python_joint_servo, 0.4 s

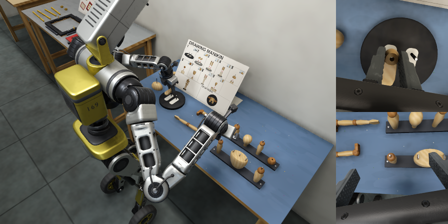R joints -34 43 55 133 -107 87 -11, 310 -417 223, 55 14 -82, 26 -97 0, 110. L joints 47 21 -66 97 -141 93 62, 453 62 72, 24 0 -97, -1 -100 -1, 22. Torso joints 415. Base. Camera -257 -738 979, 45 53 -72, 75 -66 -1
right.servo_j([-0.591, 0.751, 0.959, 2.321, -1.860, 1.521, -0.196])
right.gripper.move(0.110)
left.servo_j([0.823, 0.369, -1.147, 1.694, -2.465, 1.621, 1.082])
left.gripper.move(0.022)
torso.move(0.415)
base.move(0.000, 0.000, 0.000)

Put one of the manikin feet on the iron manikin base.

right.servo_j([-0.590, 0.753, 0.957, 2.320, -1.860, 1.520, -0.195])
left.servo_j([0.811, 0.367, -1.156, 1.674, -2.477, 1.596, 1.077])
left.gripper.move(0.000)
